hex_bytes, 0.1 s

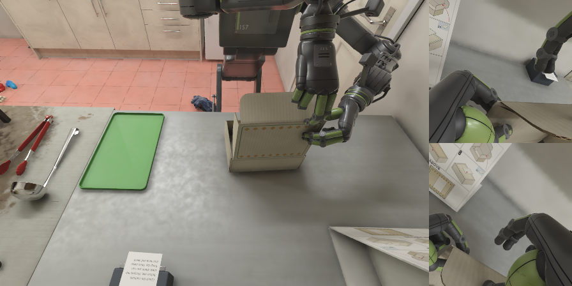R 211 308 356, 0 100 9, 5 9 -99, 52, tips 15 15 124, 24 82 126, 6 82 125, -10 40 66, -21 39 60. L 242 398 357, -89 45 -3, -8 -9 99, 1, tips 14 -34 124, 21 -50 124, 6 -50 125, -10 -43 56, -22 -41 51. Base. Camera 588, 0 77 63, 100 -1 0

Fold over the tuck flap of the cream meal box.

7FE7E789186E7FC8026AC800800800800800800800800800800800800800800800800800800800800800FFF800800800800800800800800800800800800800800800800800800
